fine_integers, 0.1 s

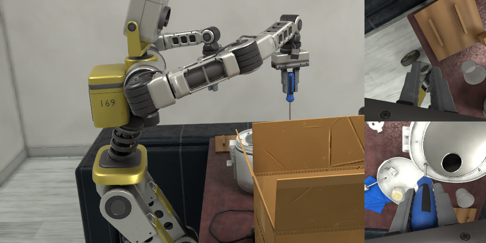R 513 25 325, 0 -1 -100, -98 -18 0, 24. L 290 390 243, -1 0 -100, 69 -73 0, 15. Base. Camera 128 -1618 817, 1 94 -33, 100 -4 -7
51289,2489,32499,24116,-20078,79,2394,28998,39047,24327,-29173,-11626,95,1451,0,0,0

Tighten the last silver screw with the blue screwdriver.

50994,2487,32000,19548,-24763,380,0,29031,39051,24291,-29170,-11627,111,1451,0,3,1
